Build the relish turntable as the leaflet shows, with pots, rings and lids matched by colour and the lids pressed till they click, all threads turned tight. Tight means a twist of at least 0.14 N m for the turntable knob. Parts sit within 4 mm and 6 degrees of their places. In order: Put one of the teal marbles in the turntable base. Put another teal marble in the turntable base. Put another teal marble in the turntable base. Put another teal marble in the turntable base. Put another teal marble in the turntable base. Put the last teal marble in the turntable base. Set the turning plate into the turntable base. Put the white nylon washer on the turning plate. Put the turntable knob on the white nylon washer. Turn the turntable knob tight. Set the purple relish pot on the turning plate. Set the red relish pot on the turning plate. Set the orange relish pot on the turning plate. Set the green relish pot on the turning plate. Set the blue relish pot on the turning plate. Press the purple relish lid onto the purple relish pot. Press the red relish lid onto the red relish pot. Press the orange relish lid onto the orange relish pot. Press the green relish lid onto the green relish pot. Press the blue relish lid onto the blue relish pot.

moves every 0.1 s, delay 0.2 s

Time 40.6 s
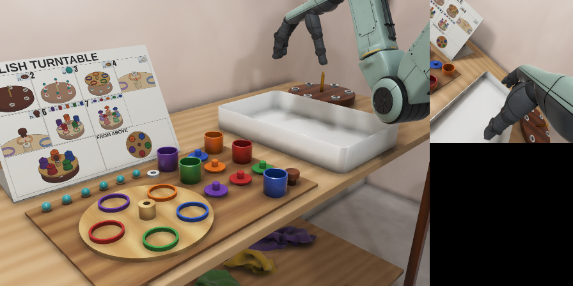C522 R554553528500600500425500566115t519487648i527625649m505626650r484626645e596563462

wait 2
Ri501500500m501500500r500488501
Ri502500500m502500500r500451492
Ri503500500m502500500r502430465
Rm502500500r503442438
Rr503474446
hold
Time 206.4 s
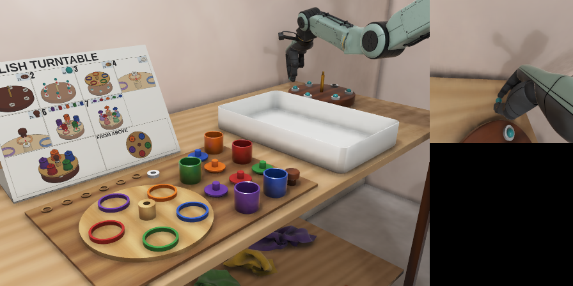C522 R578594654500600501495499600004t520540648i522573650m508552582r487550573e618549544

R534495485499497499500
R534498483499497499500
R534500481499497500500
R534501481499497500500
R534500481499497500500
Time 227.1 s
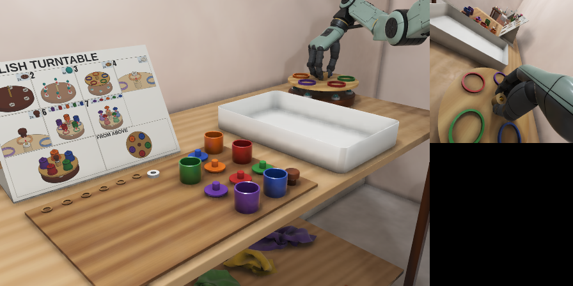C522 R596587621500600498412499452021t520535649i532576650m508575649r487552568e635537557

R500507499500497500500
R500504500
hold
hold
hold
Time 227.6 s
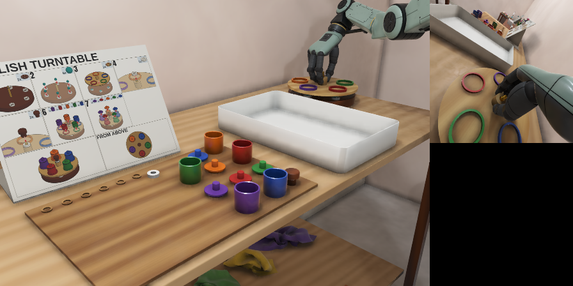C522 R595590621500600497415498447021t520535649i532576650m508575649r487552568e634534558

hold
R500500500t502515496i498491497m500495498
Rt499500500i500499500m500499500
Rt500499500i500501500m500501500
hold
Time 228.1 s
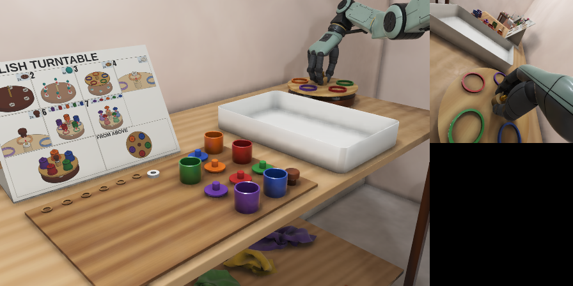C522 R595590621500600498415498447023t520534649i531577651m508575650r487552568e634534558

Rt500500499i500501500m500501500
Ri500501500m500501500
Rt500496500i500505500m500505500r500500501
Rt500492500i499508499m500508500r500498505
Rt500491500i499509499m500509500r500497508
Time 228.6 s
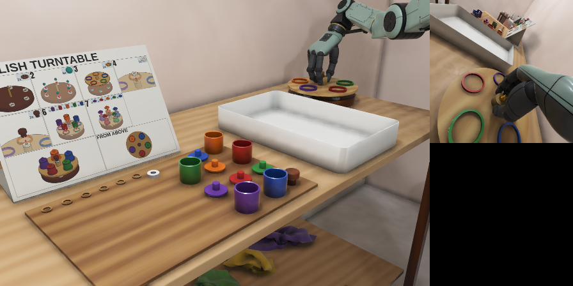C522 R595590621500600498415498447028t520532648i532580651m508578650r487552568e634534558

Rt500495500i499505500r500497508
Ri500502500m500503500r500499506
Rr500500504
R500500499500505500500
R500500499500515500500
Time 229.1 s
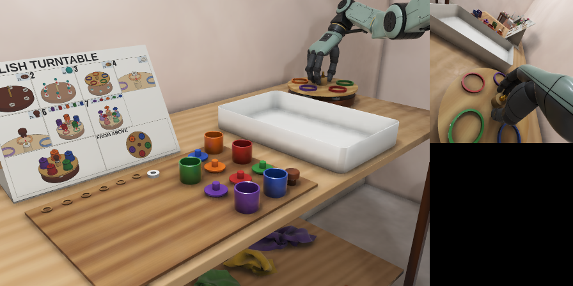C522 R595590621500600498415498447045t520524648i531588650m508587650r487548578e634534558

R501500499500522499500
R501500500500526499500
R500501500500529500500
R500501499500520500500
R500500499500508500500
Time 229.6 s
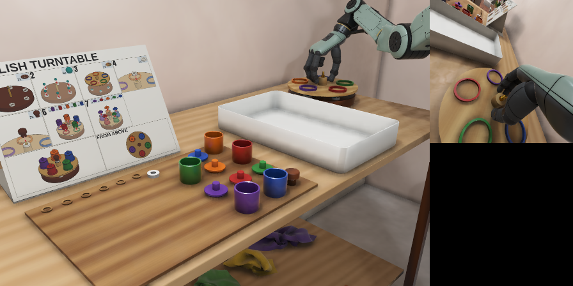C522 R596590621500600498401500486045t520524648i531588650m508587650r487549579e638551548

hold
Rt500501500i500499500m500499500
Rt500504500i500496500m500495500
Rt500508500i500492500m500492500
Rt500510500i500490500m500490500
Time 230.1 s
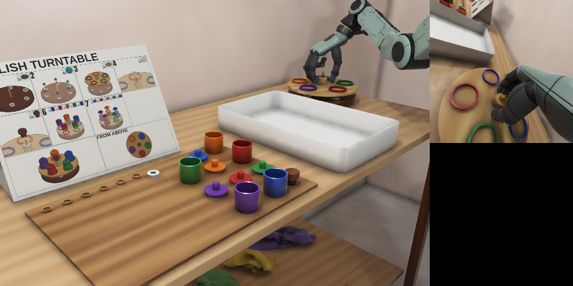C522 R596590620500600498400500493042t520525648i531586650m508586650r487549579e638553546

Rt500511500i500489500m500490500
Rt500510500i500489500m500495500
Rt500501499i499499499m500498499
Rt501512496i498495498m500493497r500500498
Rt502523492i498490496m499488495r500500496
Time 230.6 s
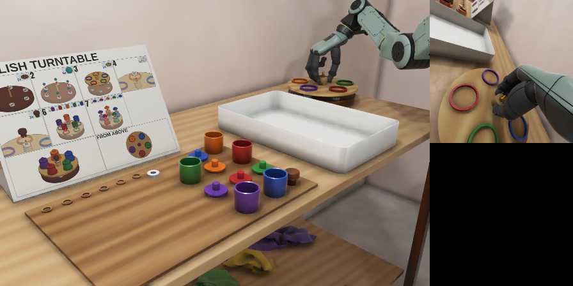C522 R596590620500600498400500493023t520534649i532576651m508577651r487549579e638553546

Rt502525492i498488496m499488495
Rt502526492i498486496m500486495r500500497
R500499500r500500497
R500498500500499500500m500486494r500500497
R500498500500494500500t502526491r500501497
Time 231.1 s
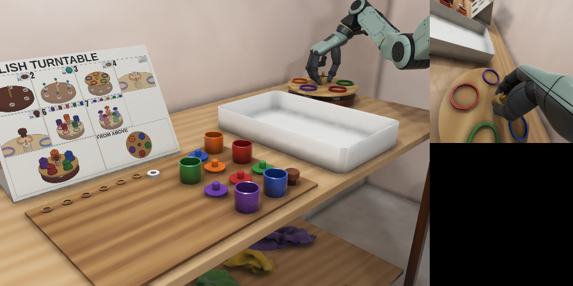C522 R596590620500600498400500493021t520536648i531575650m508575650r487549574e638553546

R500498500500487500500t503528490i497486495r500501497
R500498500500484500500t503529490i497485495m499485494r500501497
R500498500500483500500r500501497
R499498500500483501500
R499498499500484501500
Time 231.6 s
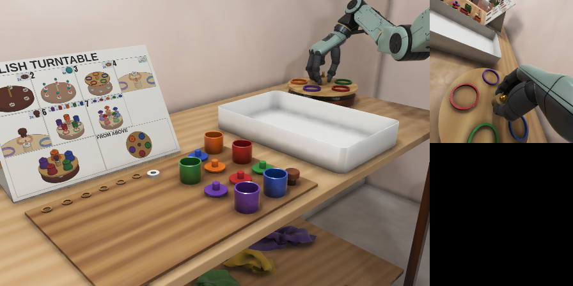C522 R596590621500600498404499471020t520536648i531576650m507575650r487550569e637546552

R500498499500490500500r500501499
R500498499500496500500
R500499500
R500500500
R500500500
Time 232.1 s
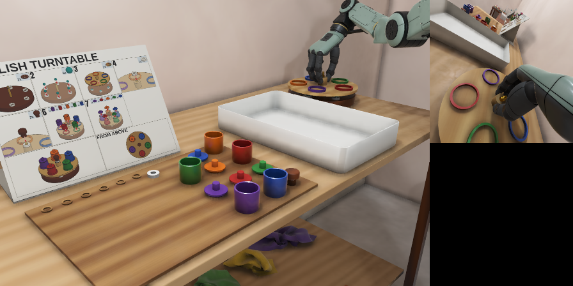C522 R595590620499600498411498455020t520536648i531575650m507575650r487551568e635539556

R500500500
hold
hold
Rt502527491m500487494
Rt501513496i499493498m500493497
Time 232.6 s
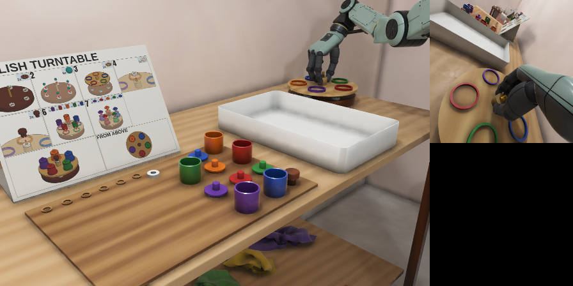C522 R595590621499600498410498456020t520536648i531575650m507575650r487551568e635539556

Rt501500500i500501500m500499500
Rt500499500m500501500
hold
Rt499500500i500501500m500501500
Rt500499500i500501500m500501500
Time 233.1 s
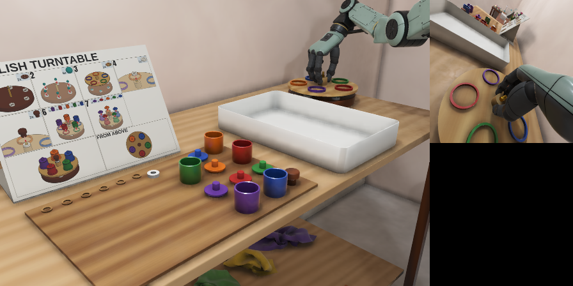C522 R595590620499600498410498456024t520533649i531577650m507576650r487551568e635539556

Rt500495500i500506500m500506500r500499501
Rt500491499i499509499m501511499r500498506
Rt499491500i499509499m501511499r500497508
Rt499496500m501506500r500498508
Ri500502500r500499506
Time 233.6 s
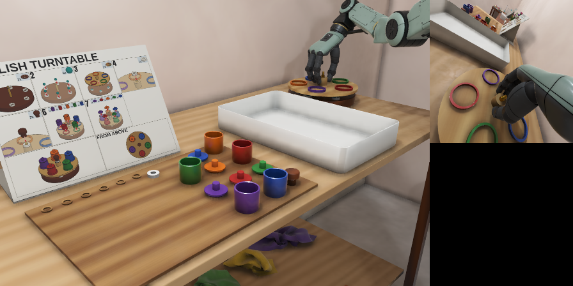C522 R596590620499600498410498456042t520525648i531586650m508587650r487549573e635539556

hold
R500496500m500499500
R500491500r500500501
R500484500500504499500i500499500
R500479500500509499500
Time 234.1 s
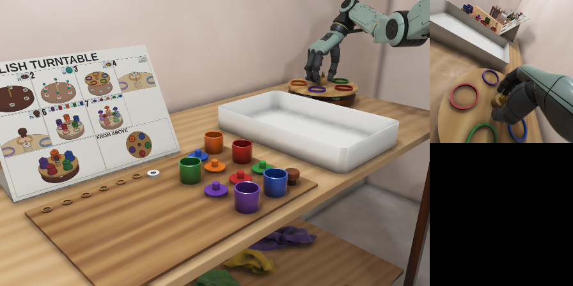C522 R596588620499600498410498456044t519525649i531588650m508588650r487548579e635539556

R500478499500511500500
R500480499500513501500
R500483500500514500500
R500484500500513500500
R500488500500510500500
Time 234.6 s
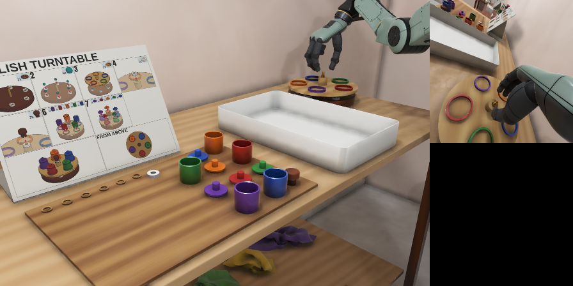C522 R596578620499600498404499474044t519525649i531587650m508588650r487548579e637544553

R500492500500507500500
R500496500
hold
hold
R500500500500501500500
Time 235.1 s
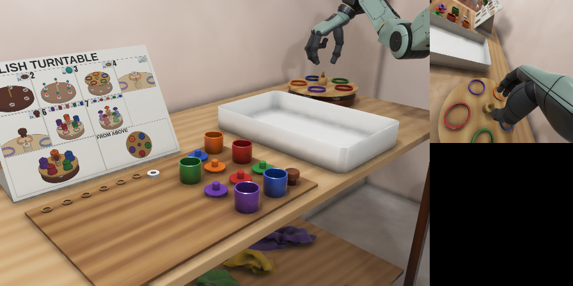C522 R596573620499600498401499487044t519525649i531587650m508588650r487548579e638547551

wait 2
Ri500501500
Rt500495501i499507502m500494497
Rt500483502i496517503m499479483
Rt500471501i493528501m499466459
Rt500470498i492525498m500474451
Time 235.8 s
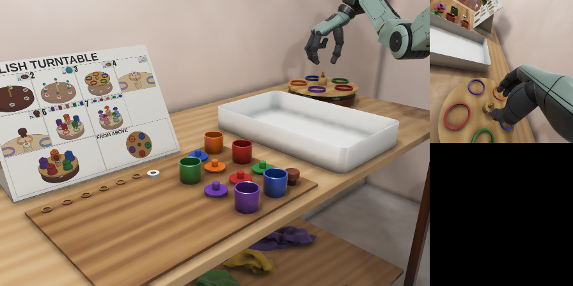C522 R596573621499600498401499488047t519522649i530592651m508583648r487548579e638547551

Rt500480497i493518496m501491465
Rm501498485
Rm500499493
Rm500499495
R499499499t501501501i500498501
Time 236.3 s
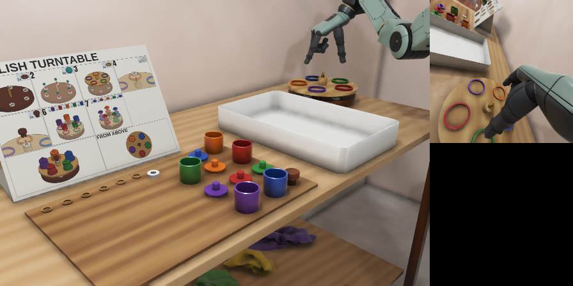C522 R596573621499600498401499488081t519488648i520623649m508553594r487548579e638547551

R495499495t501505501i500494501
R488500490500499500500t500509501i499491501
R477499483t500511501i500490500
R468498475500499500500t500509501i500490500
R463499470500498500500t500506499i500490500
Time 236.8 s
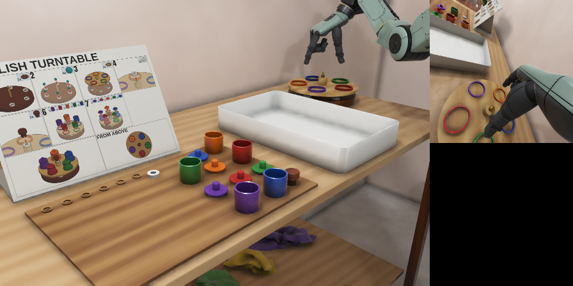C522 R592573617499600499401499487071t520494649i519615650m508552590r487548579e635550548

R461499468t500505499i500490497
R460499468499499500500t500507499i500490491
R460499468499498500500t500508499i501491486
R459498468t500509494i502491484
R460499467500499500500t500510488i502491490
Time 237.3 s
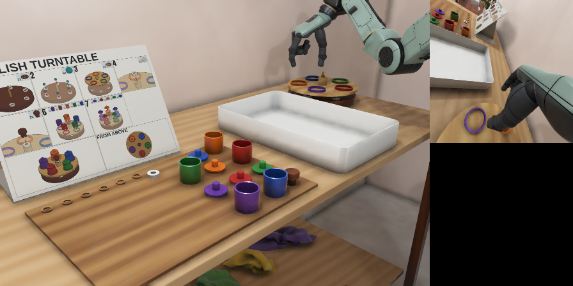C522 R571572600500600499401499485049t520507649i520596644m508552590r487548579e624557539

R460498467500498501500t501511482i501496495
R460498468t502509486i501497499
R460498468500499500500t502509492i501497500
R459499468500498500500t500500502i501497499m500500499
R459499467t500505501i501491497m500500497r500501497
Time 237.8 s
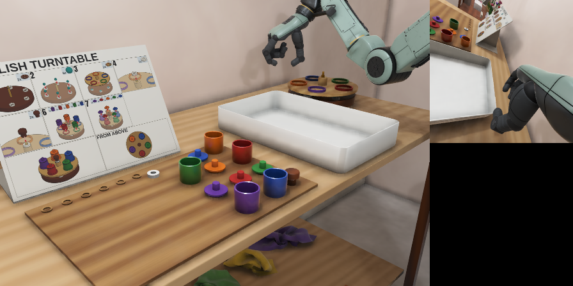C522 R548571582500600499402499482027t522523630i522586630m508552590r487548579e613561530

R460499467500499501500t500499499i500499500m501500500r500501500
R461499467500498501500t500501497m500500501r500500501
R462501466t500501498
R463503464500499500500
R465505463500498500500t500502500
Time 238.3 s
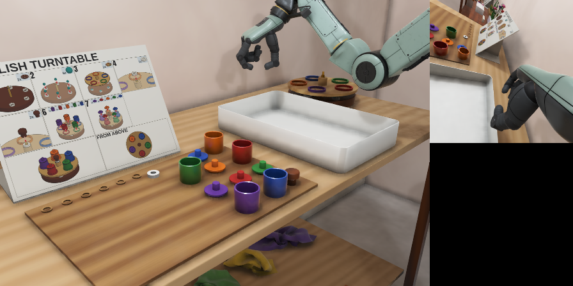C522 R526571563500600499402500479023t522526629i523583630m508552589r487548579e601561521

R467506462
R469509460500499501500
R471511459500498501500
R472512459
R473513458500499501500
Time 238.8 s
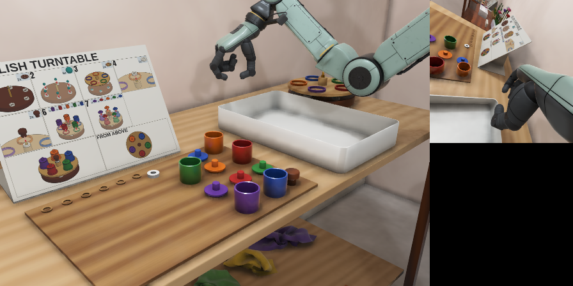C522 R507575542500600499403500477021t522528629i523583630m508552589r487548580e593563509

R474514458500499500500
R474514458500498500500
R474513457
R474513458500499501500
R474514458500498501500
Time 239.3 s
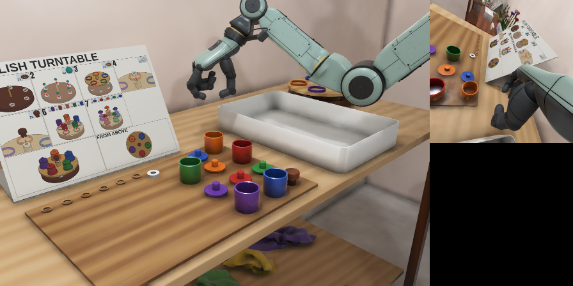C522 R493582518501600499404501474021t522528629i523583630m508552589r487548580e588565497

R474514458
R474513458501499501500
R474513458501499501500
R474513457500498501500
R473513457
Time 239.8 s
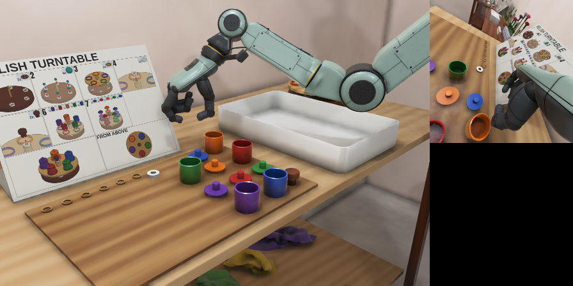C522 R478590494501600500404501471021t522528629i523583630m508552590r487548580e582563485

R473513459500499501500
R476513462500499501500
R479510467
R486507477500499501500
R492503487
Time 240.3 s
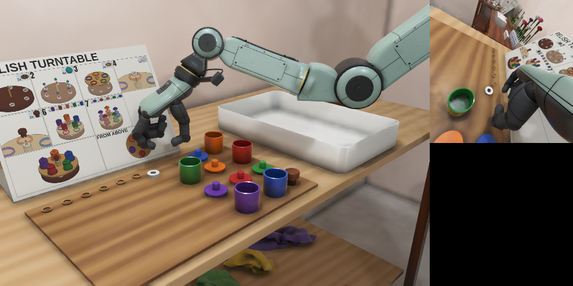C522 R464598472501600500405501469021t522528629i523583630m508552590r487548580e574557476

R496501495
R498500499
R500500500
hold
hold
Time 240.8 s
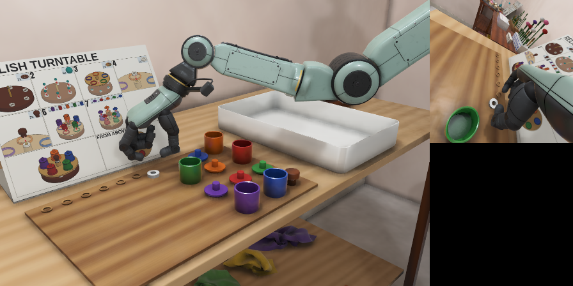C522 R461599466500600500405501468021t522528629i523584630m508552590r487548580e572555474

hold
hold
R500504501
R500509501
R500515500
R500519500
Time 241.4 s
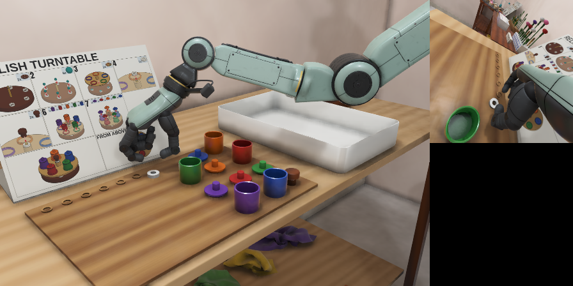C522 R461601466500600500405500468021t522528629i523584630m508552590r487548580e573555474

R500518500
R500514500
R500509500
R501506500
R501503500
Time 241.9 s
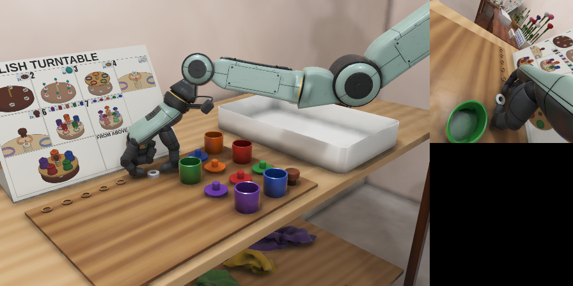C522 R461610466500600500405500468021t522528629i523583630m508552590r487548580e573556474

hold
R500503500i499501501
hold
Ri499502501
R500501501
Rt501502500i500500501
Rt500505500i500496501
hold
Ri501495500
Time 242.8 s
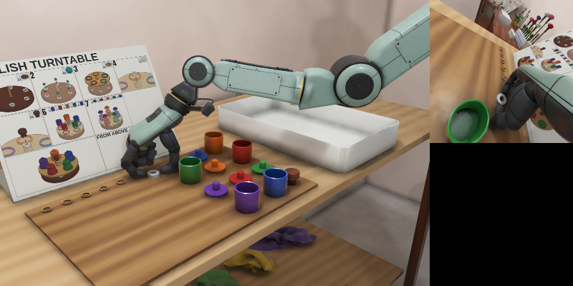C522 R461610466500600500405500468019t522530629i523583630m508552590r487548580e573556474

R501501500t500502500i500495500
Ri500495500
R500500500t500502499i500495500
Rt500500499i500499499
Rt501502498i501498498m500500497r500500497
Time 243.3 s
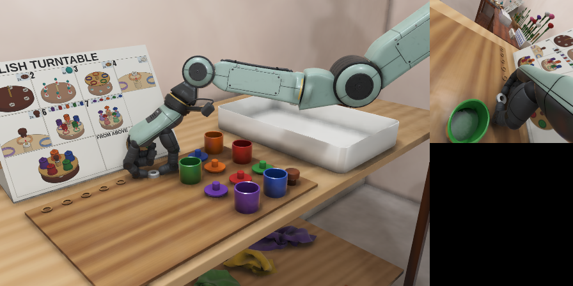C522 R461610466500600500405500468011t522534629i523576631m508552589r487548580e573556474

Rt501504498i501496498m500500496r500500496
R500499500
R500496500t500505498i500494498m500500496r500500497
R500493500m500500496r500500497
R500489500t500505498i501494498m500500496r500500497
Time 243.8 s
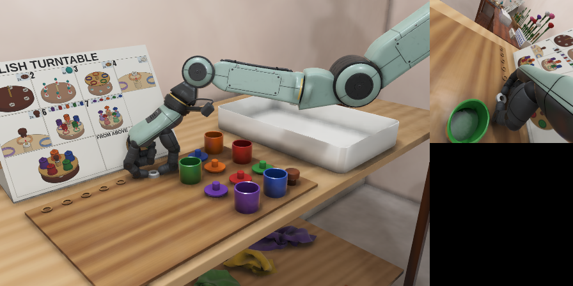C522 R461610466500600500405500468010t523535628i524575630m508552586r487548576e573556474

R500485500m500500496r500501497
R500487500m500500496r500501497
R500491500
R500496500m501501497r500501497
R500498500
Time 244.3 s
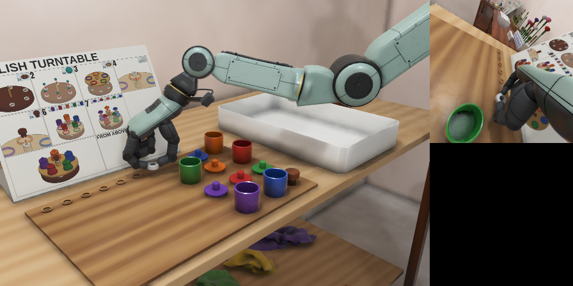C522 R461604466500600500405500468009t522535629i524575630m508553579r487549571e573556474

hold
Rm500501499r500502499
hold
R500501500e501498500
Re501494500
Re502491500
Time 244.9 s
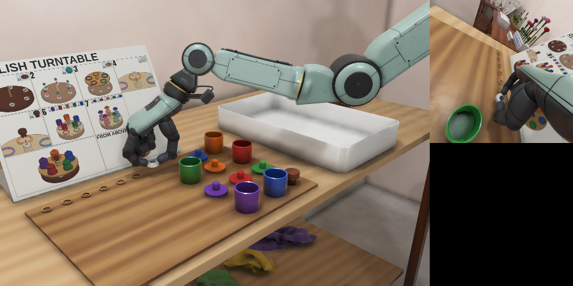C522 R461603466500600500405500468010t522535629i524575630m509554576r487552568e573555474

Re502488500
Re502485500
Re502483500
Re502482500
Re501482500
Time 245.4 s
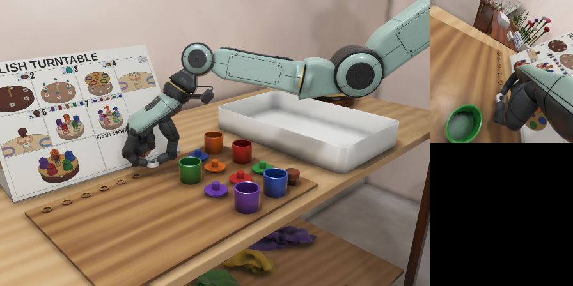C522 R461603466500600500405500468010t522535629i524575630m509554576r487552568e573548474

Re501483500
Re501486500
R500499500e501489500
Re501493500
hold
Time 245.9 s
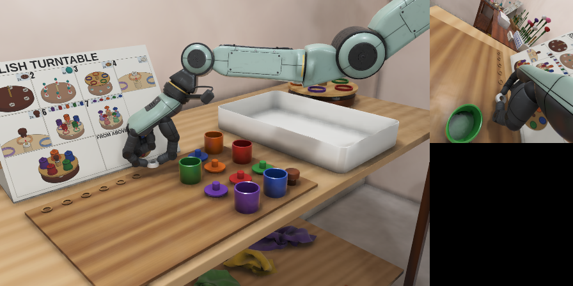C522 R461603466500600500405500468010t522535629i524575630m509554576r487552568e573539474

hold
hold
hold
R504498505500501500500
R510495511500503500500
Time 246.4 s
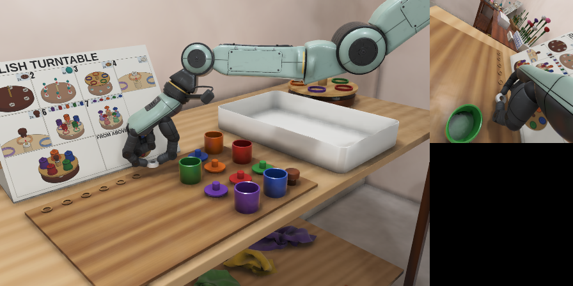C522 R461603466500600500405500468010t522535629i524575630m509554576r487552568e573538474

R517493519500506500500
R523490526500508500500
R529488532500509500500
R532487536500510500500
R533487537500511499500
